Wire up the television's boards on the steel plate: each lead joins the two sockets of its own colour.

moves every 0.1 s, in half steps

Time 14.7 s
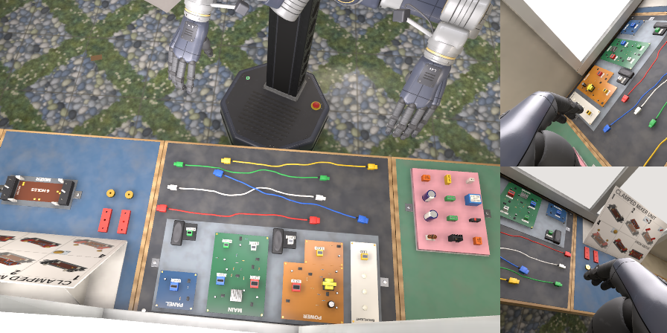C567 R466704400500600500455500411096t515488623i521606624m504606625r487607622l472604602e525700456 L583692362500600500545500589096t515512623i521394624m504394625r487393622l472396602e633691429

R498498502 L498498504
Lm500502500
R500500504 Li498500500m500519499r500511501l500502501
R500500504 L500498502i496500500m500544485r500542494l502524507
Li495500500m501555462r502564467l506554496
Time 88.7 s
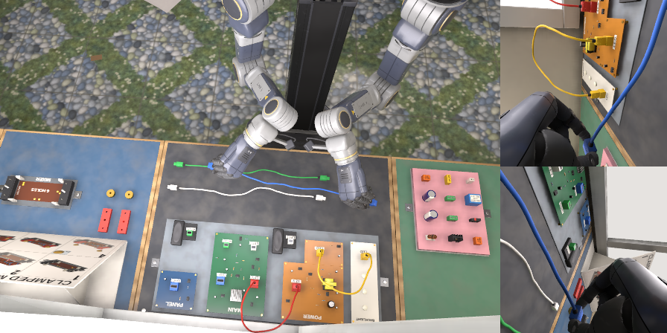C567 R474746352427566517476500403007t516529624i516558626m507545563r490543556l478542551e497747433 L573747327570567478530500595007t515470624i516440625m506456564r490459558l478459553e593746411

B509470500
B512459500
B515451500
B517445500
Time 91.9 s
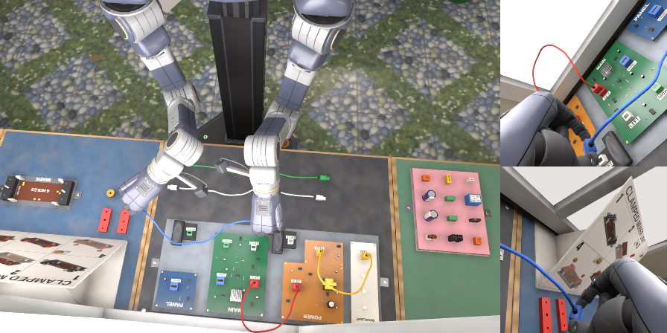C567 R424742322457590503439474425007t516529624i516558626m507545563r490543556l478542551e449745406 L509741309522598502518494598007t515470624i516440625m506456564r490459558l478459553e520742386

R525506471476520482500 L503502492511492533500
R525504471476520482500 L503504492511490533500
R525506473474520482500 L503504490511490533500
R525506473474520482500 L503504490511492533500
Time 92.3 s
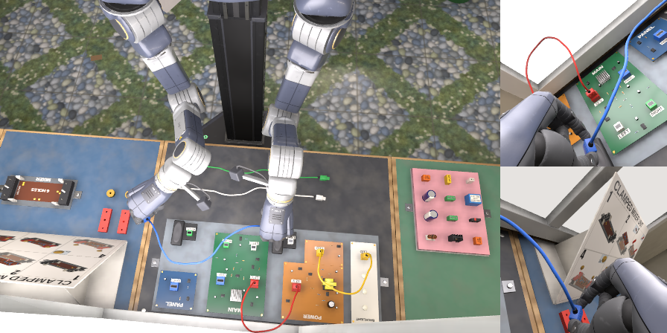C567 R430744315469595491425470441007t516529624i516558626m507545563r490543556l478542551e452743402 L508742307496599512513489599007t515470624i516440625m506456564r490459558l478459553e519741382

R525506471474520482500 L503504492512492535500
R525506471474520482500 L503504492512492535500
R525508473476520482500 L503506492511492533500
R527506473476520482500 L503506492511492533500
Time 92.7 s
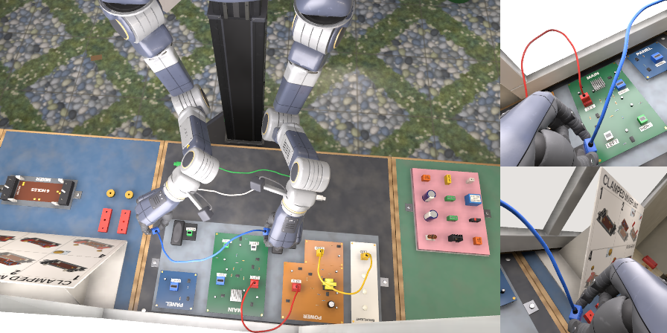C567 R436746308479595477413471459007t516529624i516558626m507545563r490543556l478542551e456742399 L508743305469593519511483598007t515470624i516440625m506456564r490459558l478459553e519739379

R525506473474520482500 L501506492511492533500
R525508473474520482500 L501506492511492533500
R525508473474520482500 L503506494509492533500e493494493
R525508471474520482500 L503506494509492529500
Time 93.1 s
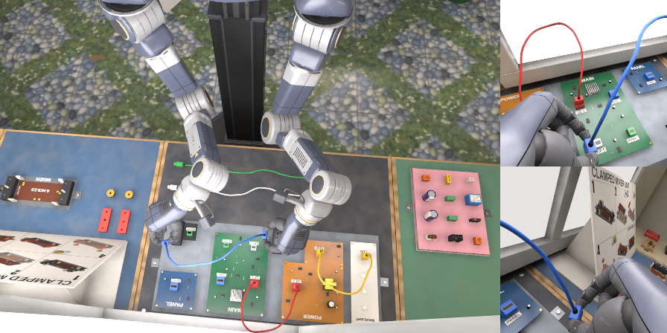C567 R442748301487591461405477479007t516529624i516558626m507545563r490543556l478542551e459740397 L508744303445580524510477597007t515470624i516440625m506456564r490459558l478459553e518738377

R525510469474520482500 L500504496508494521500
R521512468474520481500 L500502498505496514500
R512518461476520482500
R503522449476520482500e519480472
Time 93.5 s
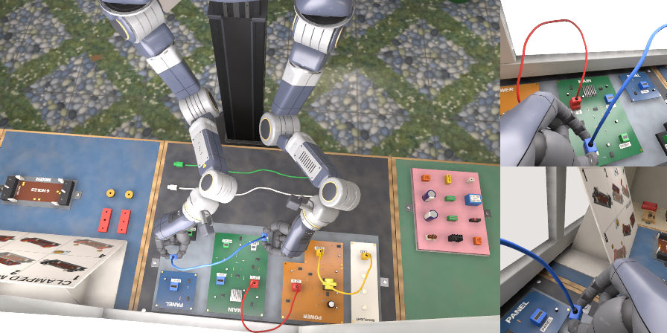C567 R447751292492584446401488497007t516529624i516558626m507545563r490543556l478542551e462737393 L507744302435572526509474596007t515470624i516440625m506456564r490459558l478459553e518738377

R496528444476518482500
R495528446479516486500 L498500502500500500500
R492522459485514489500
R493514475489508493500t501516496
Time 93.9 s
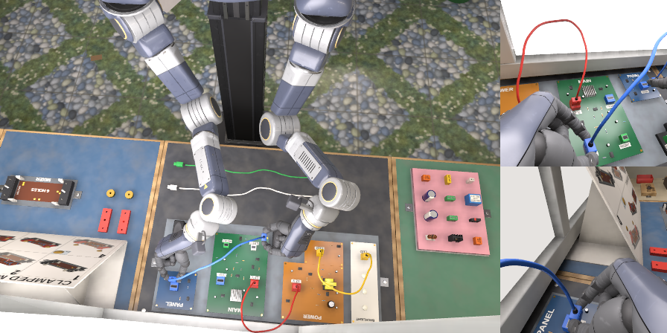C567 R446757280493576435401500511007t516529624i516558626m507545563r490543556l478542551e465733386 L507745302435572526509474596007t515470624i516440625m506456564r490459558l478459553e518738377

R497506490
hold
R500498502500500498500
hold
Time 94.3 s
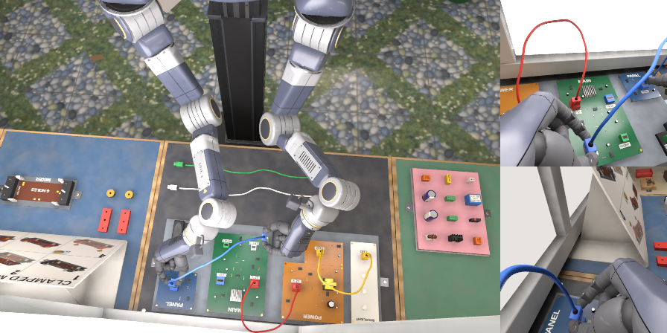C567 R446757278493574433401502512007t515529624i516558626m507545563r490543556l478542551e464732385 L507744302435572526509474596007t515470624i516440625m506456564r490459558l478459553e518738377

R498498502
hold
R496502500
R496508496502498500500 L500498502
R498510498
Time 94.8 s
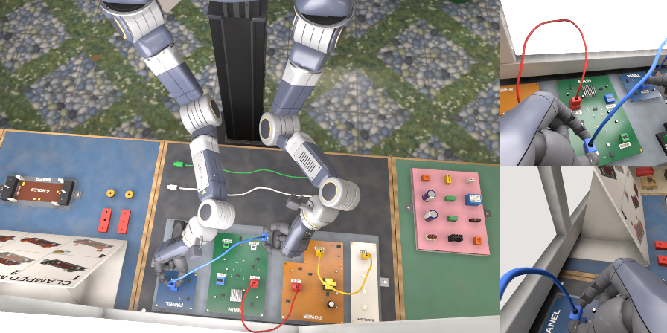C567 R446758277494575434401502512007t515529624i516558626m507545563r490543556l478542551e464732385 L507744302435572526509474596007t515470624i516440625m506456564r490459558l478459553e518738377

R498508500
R498508502502500500500
R498508502506500499500
R498506500518500498500
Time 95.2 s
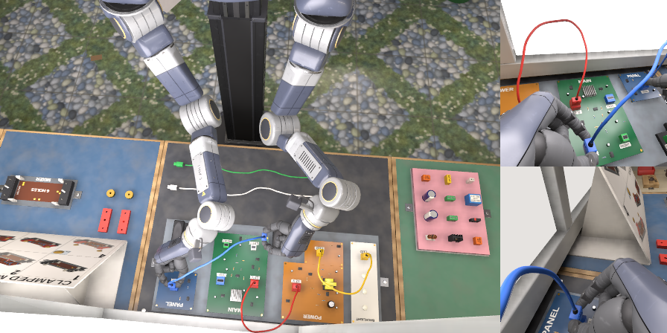C567 R446760277494576435401502512007t516529624i516558626m507545563r490543556l478542551e464732384 L507744302435572526509474596007t515470624i516440625m506456564r490459558l478459553e518738377

R498504496532500497500
R498504496538500496500
R498504498538498496500
R498506498536498494500
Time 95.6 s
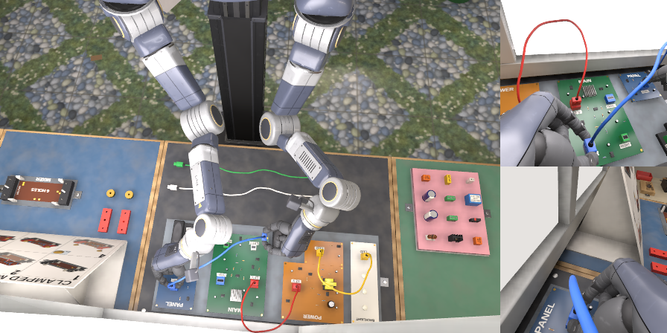C567 R446760277496590456401501511007t516529624i516558626m507545563r490543556l478542551e467724374 L508745302435572526509474596007t515470624i516440625m506456564r490459558l478459553e518738377

R498508500532500495500
R498508502520500498500
hold
R499508506504500500500
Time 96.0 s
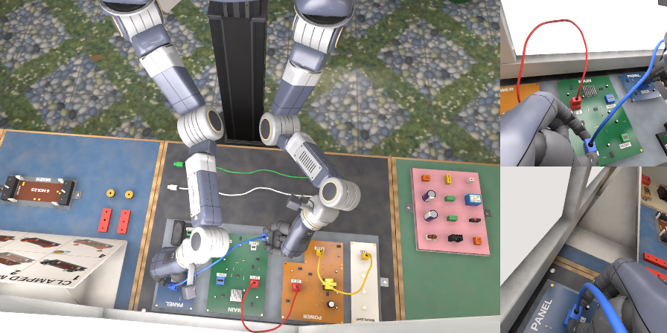C567 R446760277498595469401502511007t517529624i516557626m507545563r490543556l478542551e466718368 L508744302435572526509474596007t515470624i516440625m506456564r490459558l478459553e518738377

hold
Rt500520493i503481492
R501508506503498506500t502530488i505472487r500500501
R503510508503498510500t502532486i505470484
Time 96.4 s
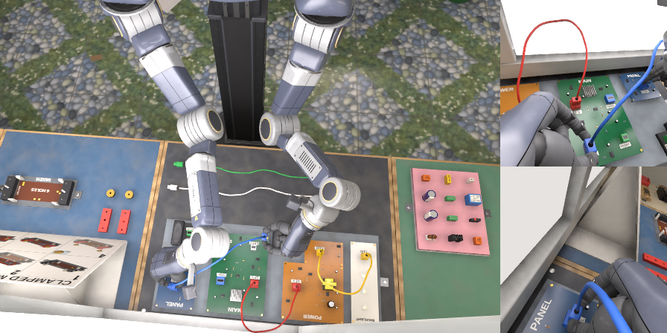C567 R446760277497595469401500511007t517530624i516557626m507545563r490543556l478542551e466718368 L508744302435572526509474596007t515470624i516440625m506456564r490459558l478459553e518738377

R503512508503498510500
R501516508503496506500i506469484
R501522508502494504500r500500499
R501526506502494504500
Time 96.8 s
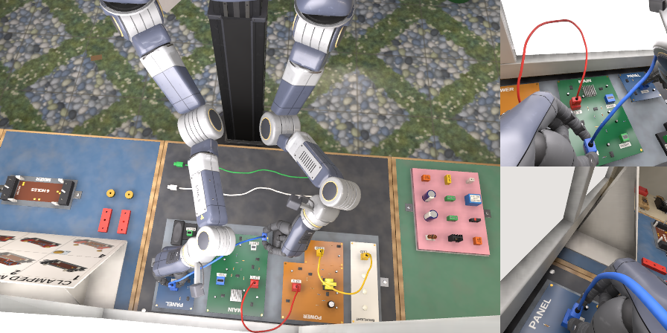C567 R446761277492595469400494508006t517531624i516558626m507545563r490543556l478542551e466719369 L508744302435572526509474596007t515470624i516440625m506456564r490459558l478459553e518738377

R501528506504496504500
R499530506504498504500
R499530506
hold
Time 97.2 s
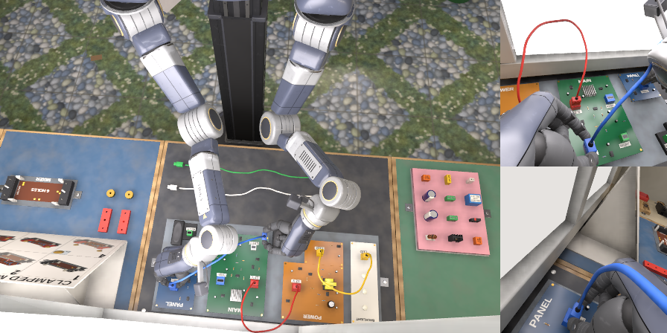C567 R446761277490594468401491506006t518531623i516558626m507545563r490543556l478542551e466720369 L508744303435572526509474596007t515470624i516440625m506456564r490459558l478459553e518738377

R497516506505504493500
R497502506505506489500
R497502506503506494500
hold
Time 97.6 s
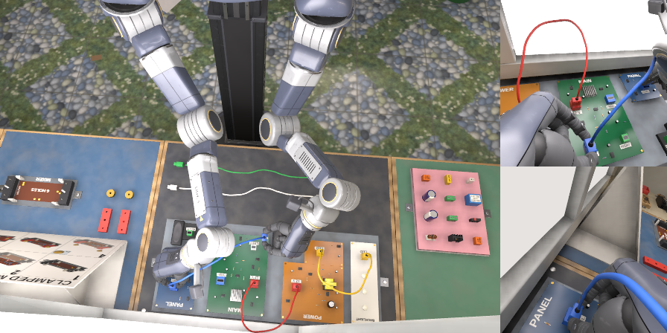C567 R446762277493595470400496509006t517531624i516558626m507545563r490543556l478542551e466719368 L507745302435572526509474596007t515470624i516440625m506456564r490459558l478459553e518738377

hold
hold
R499502506t501523492i504475489 L494500503498494500500
R499500508t500508498i501491497 L490500501498488498500
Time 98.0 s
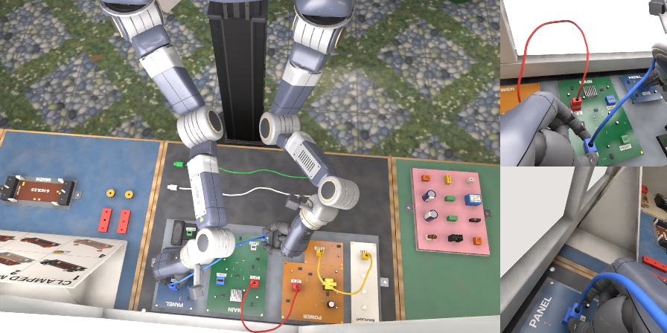C567 R446762277493595470401496510006t517530624i517558626m507545563r490543556l478542551e466719368 L507745302435572523506475597007t515470624i516440625m506456564r490459558l478459553e518738378

R500492518500500500500t500499500i499501500 L484502502498480498500
R501482528t499498500i499502500 L478502500496470496500
R501470546500498500500t499498500i500503500 L474502503496466496500
R499466554498492498500t499495500i499509500m500500502r500499501l500499501e515532549 L472502503496464496500
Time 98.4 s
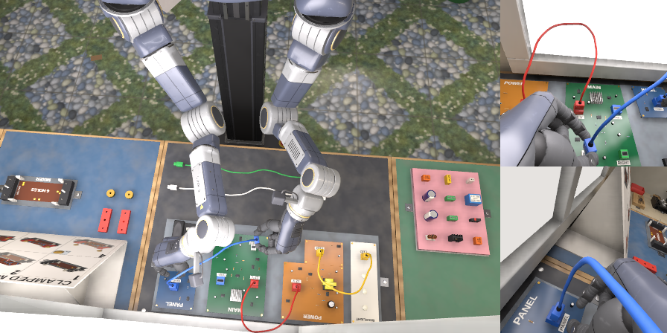C567 R446757284494595470400496508010t517528624i516560626m507545563r490543556l478542551e468723374 L502745301433574506484477596007t515470624i516440625m506456564r490459558l478459553e518742387

R495474551498484496500t499488500i499516499m500501504r500499502e505538554 L474504501494464497500
R488480541495476494500t498491500m500499507r500498506l501498505e491542553 L474504499493464495500
R481488534493470493500i500508500m500497506r500499504l501499504 L472504499495464494500
R477492530493466493500t499499500m499498506l501499506 L470504499496464496500
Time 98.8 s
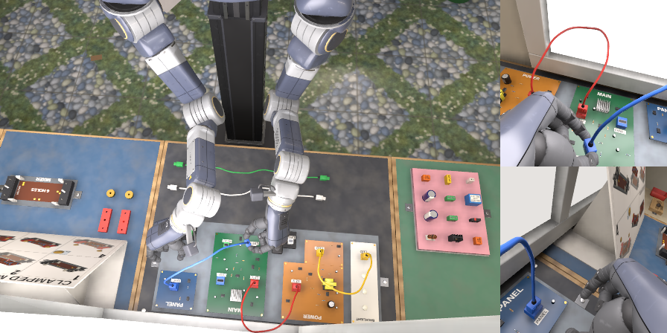C567 R444754293505594466401501488026t515518624i515575625m507543570r490541561l479540555e466732386 L496746300437576485457482589007t515470624i516440625m506456564r490459558l478459553e520744397

R477490528493464493500m499500504r500498503 L470504499494464497500
R477490528491464493500r500498503l500499504 L472504499494464497500
R479492528491464493500r500499503l500500502 L472504501496464496500
R479492526493464493500m500500501r500500502l500500501 L472504501496464496500
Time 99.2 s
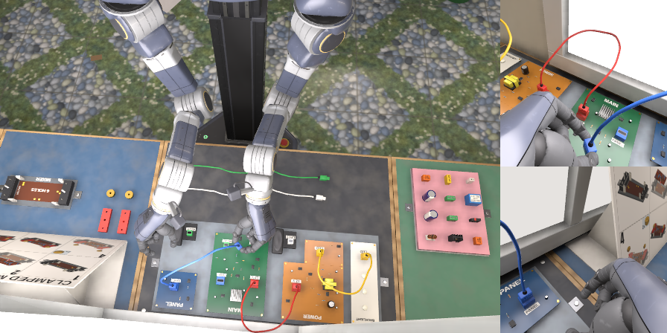C567 R439752299520591464408504461026t515518624i515575626m506544573r490539564l479539559e458740397 L490747299446577466434487574007t515470624i516440625m506456564r490459558l478459553e520745401

R477492526493466493500 L472504499496462496500
R479492526491466491500r500501501 L470504497496462496500
R479492528491464491500r500501501 L472504497496464496500
R479492528493464493500 L472504497493464495500
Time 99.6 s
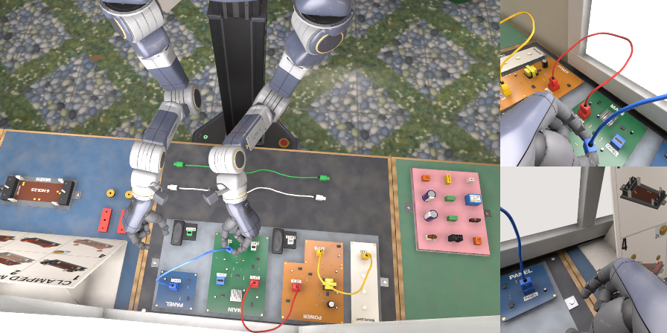C567 R435750304535587466422507437026t515518624i515575626m506543574r490540565l479539559e449744405 L484749297461577450416492553007t515470624i516440625m506456564r490459558l478459553e514743401

R479492526493464493500 L474506497493464495500
R481492526491464491500 L473508493496464496500
R481490526491464491500 L478514478496464496500
R481490526493464493500 L482520464496468496500
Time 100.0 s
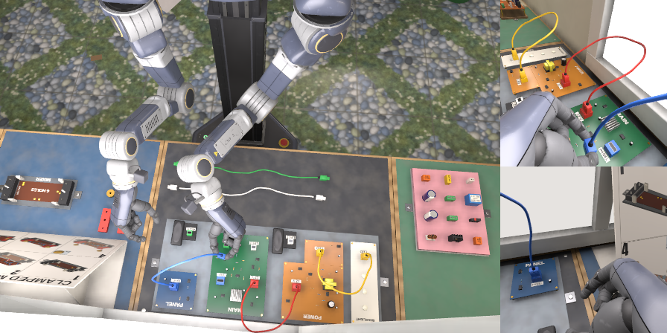C567 R430748310549583472443506418026t515518624i515575626m506543574r490540566l479539559e443746408 L479751293479576438404497529007t515470624i516440625m506456564r490459558l478459553e503738397

R480492524493464493500 L487526453496472496500
R482492524491464493500 L493528448496474498500
R482492526491464493500 L496524458496480498500
R481492526493464493500 L497516474498488498500t502490497i501508498m500499500r500499499l500499499
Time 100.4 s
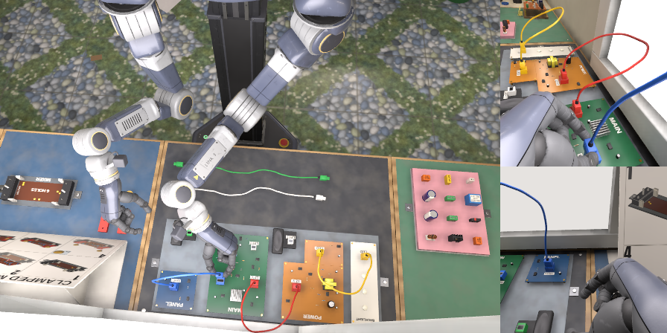C567 R426746316560578482467504406026t515518624i515575626m506543574r490540566l479539559e442746405 L478757282492574433401500512007t515469624i516440625m506456564r490459558l478459553e495730387

R482490524493464493500 L499506490500494500500t502492498i501506499m500499499
R484490522493468493500 L502500498
R488494517495476494500 L502500502i501508498
R493496513496484496500 Lt500494499m500500501
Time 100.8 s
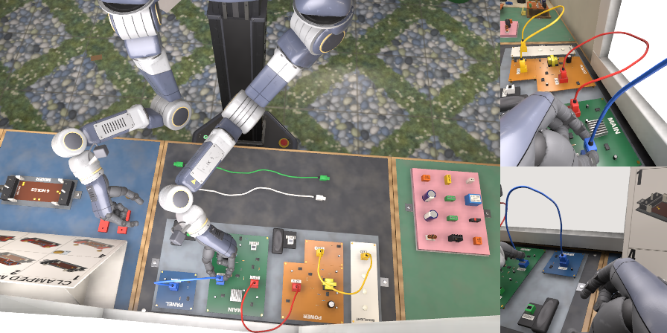C567 R423745320566575492488500401026t515518624i515575626m506543574r490540566l479539559e441744396 L477757281493574433401499510007t516469624i516439626m506455563r490458557l478458552e494729385

R499496506498492498500
hold
hold
R504500502
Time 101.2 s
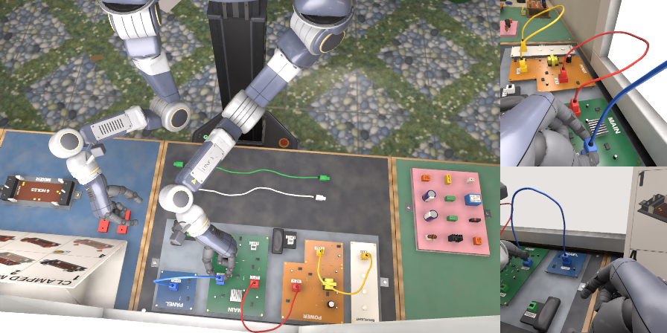C567 R423744320567574493490500400026t515518624i515575626m506543574r490540566l479539559e441743394 L477758281493574433401499510007t516469624i516439626m506455564r490458557l478458552e494729385

hold
hold
L502498502
R504498502
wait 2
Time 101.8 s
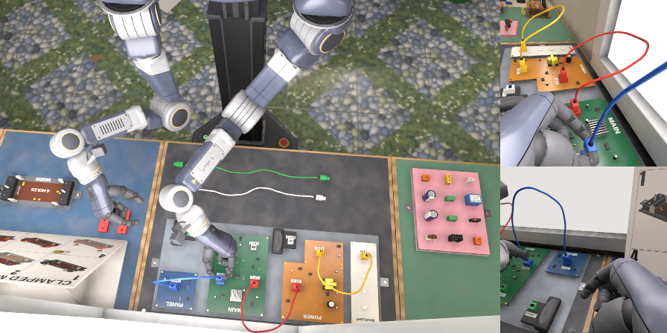C567 R423744320567574493490500400026t515518624i515575626m506543574r490540566l479539559e441743395 L477757281493574433401499510007t516469624i516439626m506455564r490458557l478458552e494729385

hold
L502500498497500494500
L502502496497500490500
L502506498499500494500
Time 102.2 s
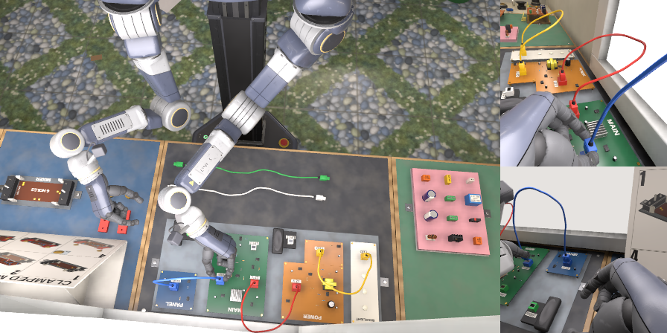C567 R423744320567574493490500400026t515518624i515575626m506543574r490540566l479539559e441743395 L478758281496574433401504510007t516469624i516439626m506455564r490458557l478458552e494728384

L502508500
L500508502504500500500
L500508502508500499500
L502506500520500498500e480476482
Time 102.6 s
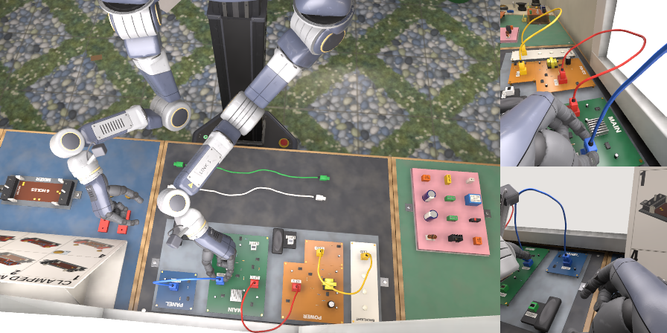C567 R423744321567574493490500400026t515518624i515575626m506543574r490540566l479539559e441743395 L477760281497577436401504510007t516469624i516439626m506455564r490458557l478458552e493728383

L502504498532500497500t499491497i501509497
L502502496536498496500t499490497i502511497m500500499
L502504496538498496500t499488496i502512496r499499499l500500499
L502504498538498496500t499487496i502514495
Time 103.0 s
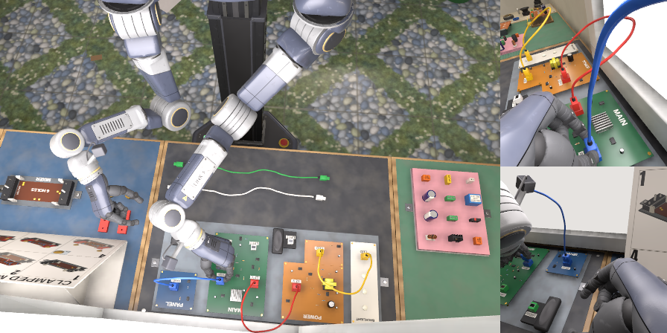C567 R423744321567574493490500400026t515518624i515575626m506543574r490540566l479539559e441743395 L477760280500591458401505510006t516468624i516440626m506455564r490457557l478458551e488718375

L502506500532500497500t499486496i502516495m500500499
L502506502520500498500t499485495i502516494
L502506504
hold
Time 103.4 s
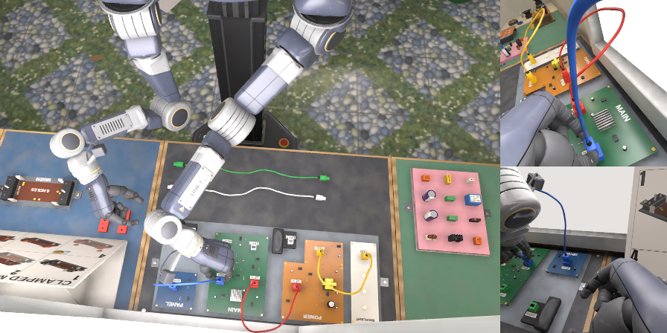C567 R423744320567574493490500400026t515518624i515575626m506543574r490540566l479539559e441743395 L477760280502595469401505510006t516468624i516440625m506455563r489457556l478458551e487711368

hold
hold
hold
hold
L501508506501508494500t499482494i503519493
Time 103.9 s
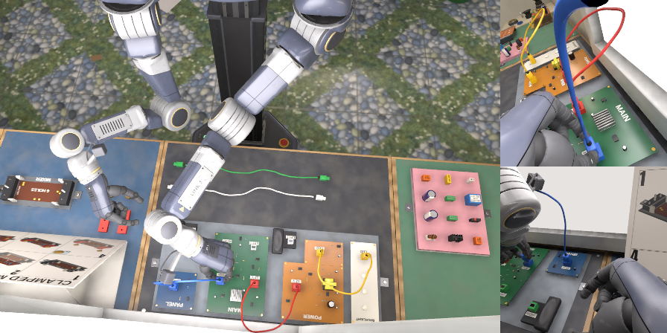C567 R423744321567574493490500400026t515518624i515575626m506543574r490540566l479539559e441743395 L477760280501595469401505510006t516468624i516440625m506455563r489457556l478458551e487711368

L499508508501514486500t501472488i506528487
L501512508501512488500t501470487i506530485
L501516506499508494500t501470487i506531485
L503520506500506496500
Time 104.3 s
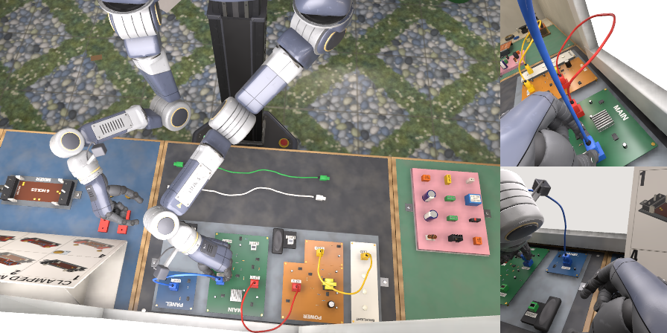C567 R423744321567574493490500400026t515518624i515575626m506543574r490540566l479539559e441743395 L477760280506594467402513518005t517467623i516440625m506455563r489457556l478458551e487713370

L503524506502506496500
L503528506504504496500
L503532506504504496500
Lt501472488i506532484
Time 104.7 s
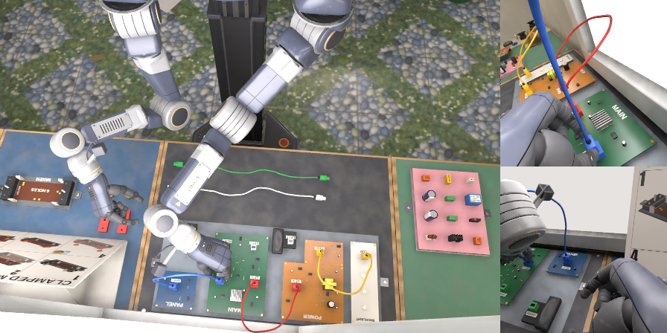C567 R423744321567574493490500400026t515518624i515575626m506543574r490540566l479539559e441743395 L477761280508594466404516521004t518467623i516440626m506455563r489457556l478458551e488714370

L505526506504500500500
L504510504505496506500
L504502504505494508500
L504500504505494506500
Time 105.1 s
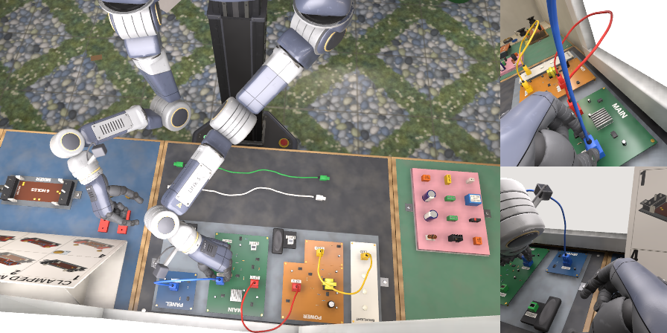C567 R423745320567574493490500400026t515518624i515575626m506543574r490540566l479539559e441743395 L477761280507594467403513519005t518467623i516440626m506455563r489457556l478458551e488714370

hold
hold
R502496504501500506500t500502500i500497499 Lt500485495i503517494
R505496506501500512500t500508499i500491498m500500499r500500499l500500499 L503498506t499500500i500501500
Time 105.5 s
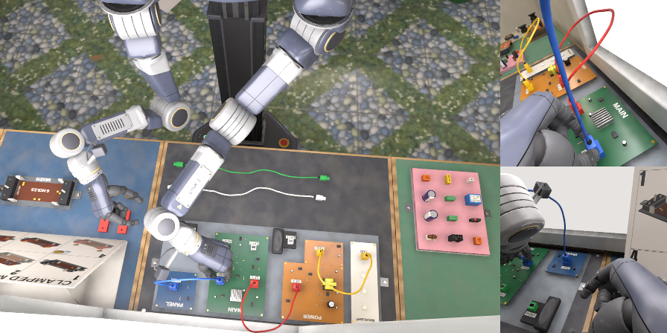C567 R423744321565575494490500400025t515519624i515575625m506543574r490540566l479539559e441743395 L477761280506595468402512518005t518467623i516440626m506455563r489457556l478458551e488713369

R507494507502500520500t500502500i500497499m501500500r499500500l501500500 L505492514t500501500i500499500
R507494507503500528500t500499501i500502501m500500501 L507484525t500502500i500498500
R509494509503500532500r500500501l500500501 L510472539500502498500t500503499i500497499
R509494511503500534500 L515466549502504496500t499507500i499491500m500500502r500501502l500501501
